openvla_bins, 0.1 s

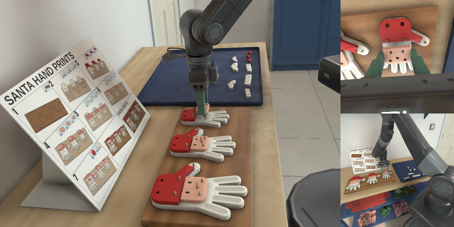R 91 -22 961, 11 88 45, 21 -47 86, 49. Base. Camera 497, -10 -88 -46

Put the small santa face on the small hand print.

128 132 130 128 127 128 105 128 128 128
